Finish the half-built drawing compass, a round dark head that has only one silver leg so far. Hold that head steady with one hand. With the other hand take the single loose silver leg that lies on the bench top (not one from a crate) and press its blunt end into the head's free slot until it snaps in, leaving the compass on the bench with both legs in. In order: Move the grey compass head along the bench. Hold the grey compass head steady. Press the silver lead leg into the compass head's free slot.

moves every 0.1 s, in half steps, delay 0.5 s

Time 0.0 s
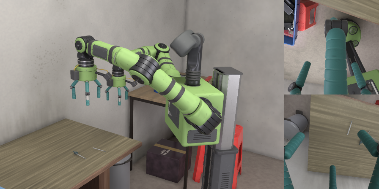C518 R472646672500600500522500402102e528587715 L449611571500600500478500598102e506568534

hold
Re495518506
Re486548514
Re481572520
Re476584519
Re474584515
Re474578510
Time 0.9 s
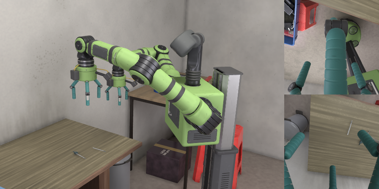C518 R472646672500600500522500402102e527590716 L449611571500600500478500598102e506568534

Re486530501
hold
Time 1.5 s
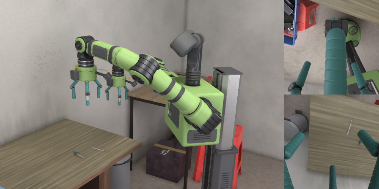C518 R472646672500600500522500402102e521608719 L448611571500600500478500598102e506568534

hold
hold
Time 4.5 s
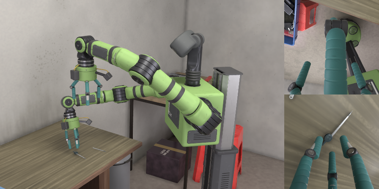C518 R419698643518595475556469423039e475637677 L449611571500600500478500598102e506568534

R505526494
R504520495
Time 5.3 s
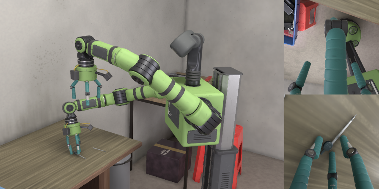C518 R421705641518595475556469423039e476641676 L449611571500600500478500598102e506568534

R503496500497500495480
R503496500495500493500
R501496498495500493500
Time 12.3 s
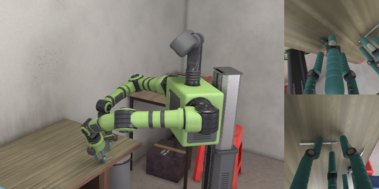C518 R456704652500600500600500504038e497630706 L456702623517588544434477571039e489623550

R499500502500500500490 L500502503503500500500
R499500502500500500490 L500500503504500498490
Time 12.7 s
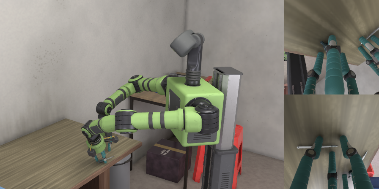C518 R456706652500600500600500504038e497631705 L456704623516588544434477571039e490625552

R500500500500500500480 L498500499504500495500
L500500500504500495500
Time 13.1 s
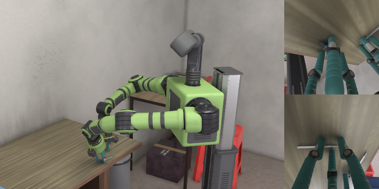C518 R456706652500600500600500504029e497631705 L456704624516588544434476571034e490625552

R500500500500500500497
hold
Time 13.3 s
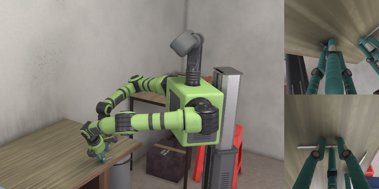C518 R456706652500600500600500504017e497631705 L456705624519587546433477571022e490626551

hold
R505482497 L500502500
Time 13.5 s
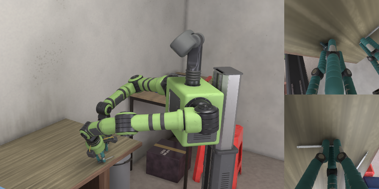C518 R456706652500600500600500504010e497631705 L456704624519586547433477570022e490627551

R514468493500496500500 L500504500
R523464488500476500500 L500506500
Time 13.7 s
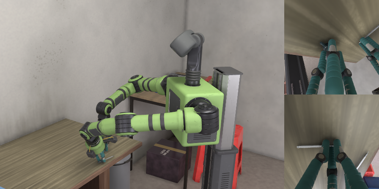C518 R456706652500600500600500504010e497631705 L456704624519586548433476570022e490627551

R527478486501454498500 L500508500
R526490485501434498500 L500510500
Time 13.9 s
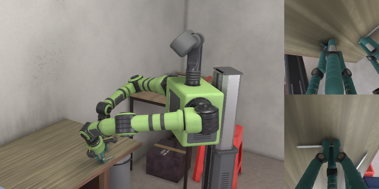C518 R456706652500600500600500504010e497631705 L456704624519586548433476570022e490627551

R523500485501426498500
R520504485500424497500
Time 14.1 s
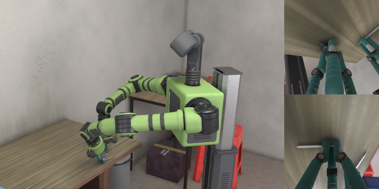C518 R456705652500600500600500504010e497631705 L456705624519586548433476570022e490627551

R519506487500424497500
R517506486500424497500
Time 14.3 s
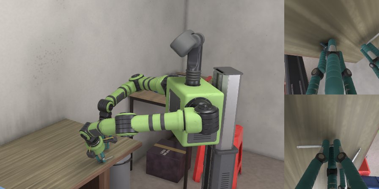C518 R458702651500600500600500507010e497630706 L456705624519586548433476570022e490627551

R516506484501424498500e491498495
R517508483501424498500e488496493
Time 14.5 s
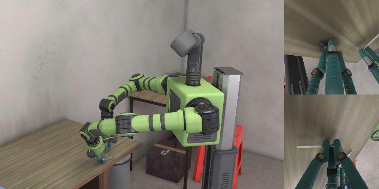C518 R461701649500600501595500530010e497629706 L456705624519585548433475570022e490628551

R515508482500424497500e489502491
R515510482500430497500e489504491
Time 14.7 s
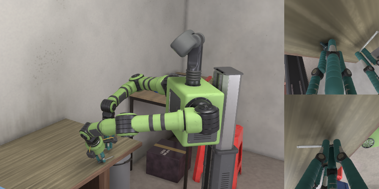C518 R462701648501600501586499551010e497629706 L456705624519585548433475570022e490628551

R514510480500440497500
R511510480500456500500
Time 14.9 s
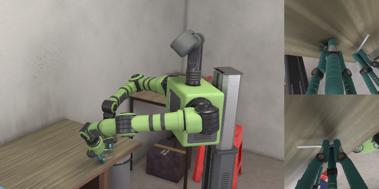C518 R464702647501600501572499569010e497630706 L456705624519585548433475570022e490628551

R508506481500472500500
R506504487
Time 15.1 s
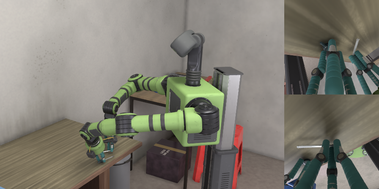C518 R465702646501600502559498581010e496629705 L456705624519585548433475570022e490628551

hold
R498502499
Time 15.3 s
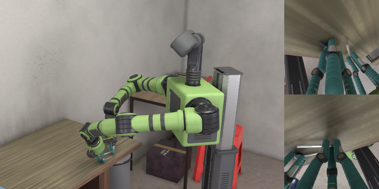C518 R467703644502600502536498593010e495630704 L456705624519585548433475570022e490628551

R497502500498500499500
hold
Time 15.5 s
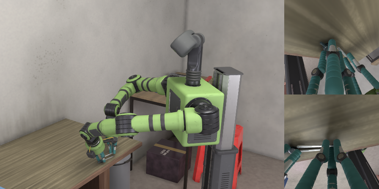C518 R468704642501600502523498597010e494630703 L456705624519585548433475570022e490628551

hold
R497502500503500497500
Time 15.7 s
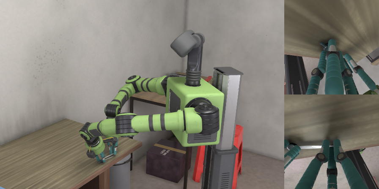C518 R469704640501600502520498598010e493631703 L456705624519585548433475570022e490628551

R496502502507500495500
R496502499507500495500
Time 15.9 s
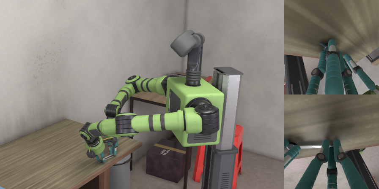C518 R469704640501600502520497598010e493631702 L456705624519585548433475570022e490628551

R494502498505500497500
R495502496503500497500
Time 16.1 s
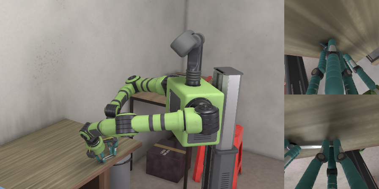C518 R469704640502600502520498598010e493631702 L456705624519585548433475570022e490628551

R494502498
R497500497503500497500
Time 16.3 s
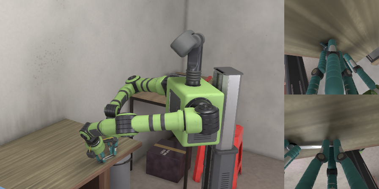C518 R469704640502600502520497598010e493631702 L456705624519585548433475570022e490628551

R497500497
R497500497503500497500
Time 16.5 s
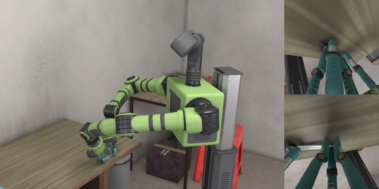C518 R468704640504600505519495598010e492632701 L456705624519585548433475570022e490628551

R496502499503500497500
hold
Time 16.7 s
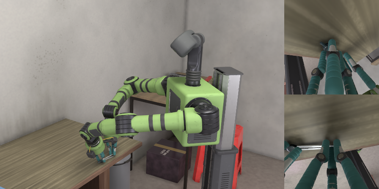C518 R468704640505600506519494598010e491632700 L456705624519585548433475570022e490628551

hold
R498502499
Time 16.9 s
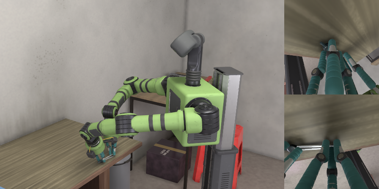C518 R468704640505600506519493598010e490632700 L456705624519585548433475570022e490628551

hold
hold
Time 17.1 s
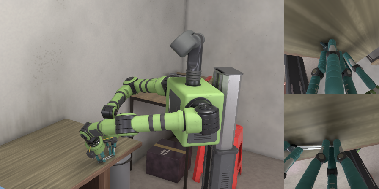C518 R468704640506600507519492598010e490632699 L456705624519585548433475570022e490628551

hold
R497502500
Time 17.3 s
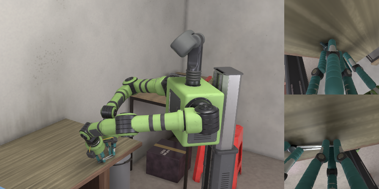C518 R467704639507600507519491598010e489632699 L456705624519585548433475570022e490628551

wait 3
R497502500499500502500
R496500499
hold
R497498497
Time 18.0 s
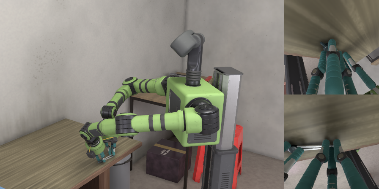C518 R467704639507600507519491598010e489632698 L456705624519585548433475570022e490628551

hold
R497500497500500500514
hold
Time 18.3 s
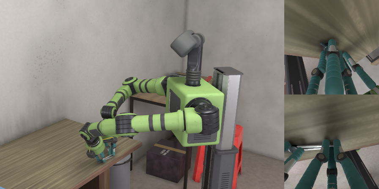C518 R467705639506600507519492598010e489632698 L456705624519585548433475570022e490628551

hold
hold
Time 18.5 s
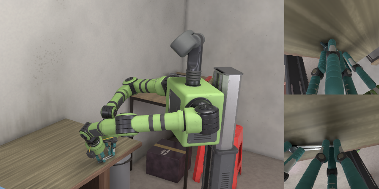C518 R467704639506600507519492598010e489632698 L456705624519585548433475570022e490628551

R500500503
R501496511499500502500
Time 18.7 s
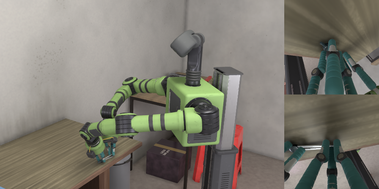C518 R467704639506600507519492598010e489632698 L456705624519585548433475570022e490628551

R503492521495500503500
R504492532492500506500
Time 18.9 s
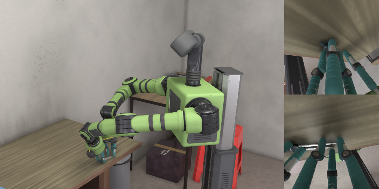C518 R467704639506600507519492598024e489632698 L456705624519585548433475570022e490628551

R508496540491500508500
R508508538491500508500
R504516529492500506500
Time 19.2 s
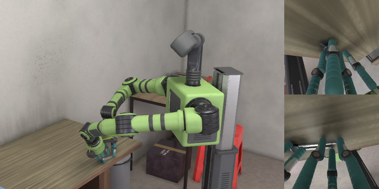C518 R467704639506600507519492598024e489632698 L456705624519585548433475570022e490628551

R500520516
R498518506
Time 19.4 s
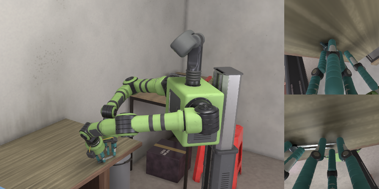C518 R467704640505600506519493598024e490632700 L456705624519585548433475570022e490628551

hold
R498506499
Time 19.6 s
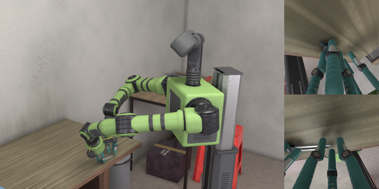C518 R468703643503600503519496598024e494630703 L456705624519585548433475570022e490628551

hold
hold
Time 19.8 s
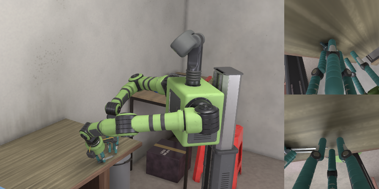C518 R468704646500600501519499598024e498629706 L456705624519585548433475570022e490628551

R495500493
R490500490
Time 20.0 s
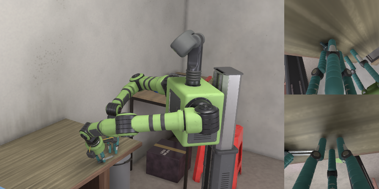C518 R468706647500600500519500598024e499629707 L456705624519585548433475570022e490628551

R489500488
R489502491
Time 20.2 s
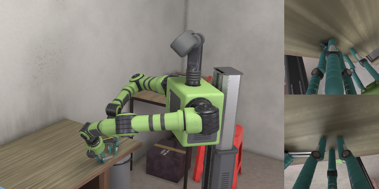C518 R468706647500600500519500598024e498629707 L456705624519585548433475570022e490628551

R491502492
hold
R495500496
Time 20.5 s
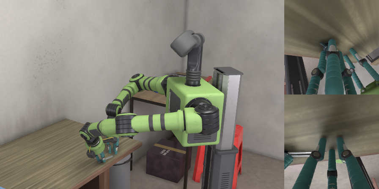C518 R468706647500600500519500598024e498630707 L456705624519585548433475570022e490628551

R497500497
hold
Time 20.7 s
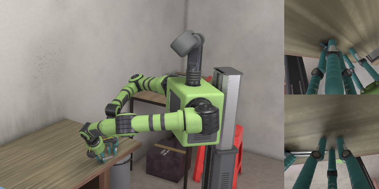C518 R467706645500600500519500598024e497630706 L456705624519585548433475570022e490628551

hold
R499502502
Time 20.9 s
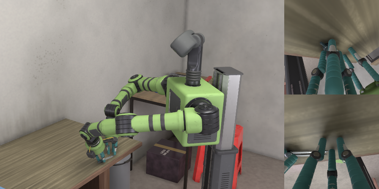C518 R467706645500600500519500598024e496630705 L456705624519585548433475570022e490628551

R503502505
R505502509 L501510498498500499500
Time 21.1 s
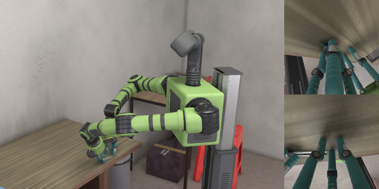C518 R466706644500600500519500598024e496631705 L456705624519585548433475570022e490628551

R510500513 L501508498
R510494513 L501506498
